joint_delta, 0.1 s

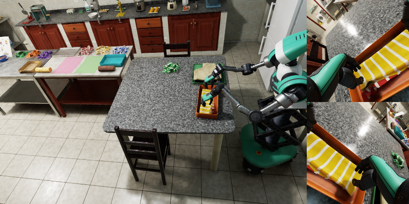R joints 54 17 -36 89 24 -91 32, 602 -102 877, -13 0 -99, 99 3 -13, 24, tips 15 27 125, 21 66 125, 4 67 126, -13 66 122, -27 69 109. L joints 55 21 -37 88 28 -88 30, 610 119 876, -11 0 -99, -99 7 11, 24, tips 15 -27 124, 21 -66 125, 4 -66 125, -12 -66 122, -27 -69 109. Torso joints 225. Base. Camera 625 1404 2109, 25 -69 -68, -96 -23 -13

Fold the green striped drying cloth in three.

R530482502453516482485501t500500500i500500500m500500500r500500500l500500500 L531481498455513478485501t500500500i500500500m500500500r500500500l500500500 B500500500
